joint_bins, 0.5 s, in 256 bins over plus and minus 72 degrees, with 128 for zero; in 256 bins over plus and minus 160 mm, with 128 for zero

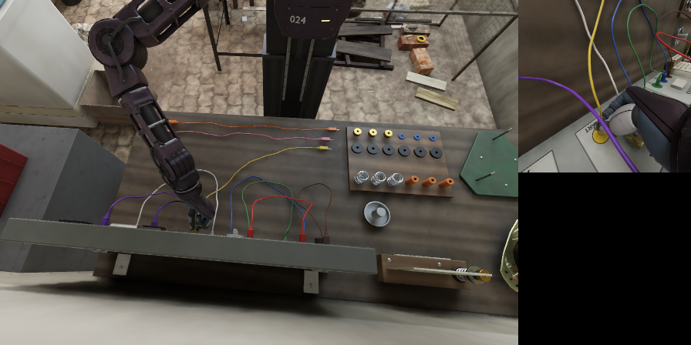R joints 72 53 -108 86 53 -20 -58, 569 -264 67, 74 -33 -59, -1 87 -50, 0, tips 15 33 105, 13 46 106, 5 37 58, -8 33 52, -17 33 47. Torso joints 788. Base. Camera 651 -64 739, -36 -6 -93, -9 100 -3

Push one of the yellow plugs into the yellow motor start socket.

129 127 126 126 131 129 126 0 128 128 128 128 128 128 128 128 126 128 128 126 127 128 126 128 128 128 128
